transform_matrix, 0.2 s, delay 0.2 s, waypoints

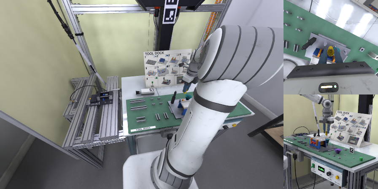R 445 -237 129, 0 -1 -100, 49 -87 1, 22. Camera 4 137 562, 71 -12 -69, -16 -99 0
matrix: 0.871 0.491 -0.001 0.445 0.490 -0.871 -0.011 -0.237 -0.006 0.009 -1.000 0.129; gripper: 0.022

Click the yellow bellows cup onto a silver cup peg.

matrix: 0.800 0.600 0.001 0.431 0.600 -0.800 -0.003 -0.217 -0.001 0.003 -1.000 0.106; gripper: 0.018
